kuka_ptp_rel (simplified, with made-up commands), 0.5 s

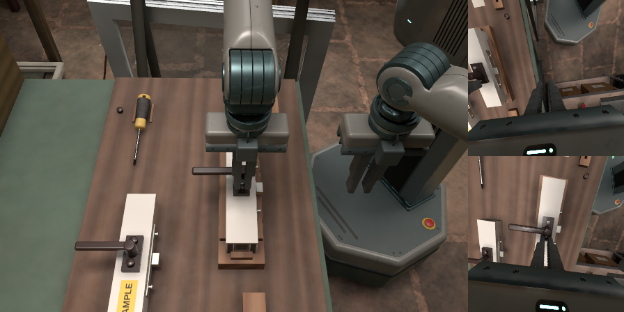R joints 106 -3 -108 63 -68 81 1, 672 99 140, 0 0 -100, -88 48 0, 8. L joints 108 47 -97 122 -76 89 -45, 501 219 166, 0 0 -100, -88 48 0, 17. Torso joints 637. Base. Camera 905 453 790, -30 -51 -80, -87 49 2

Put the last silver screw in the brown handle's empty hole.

R: PTP_REL {A1 -0.84, A2 -0.16, A3 -0.37, A4 -0.08, A5 -0.53, A6 -0.70, A7 0.07}
R: GRIP(0.1)
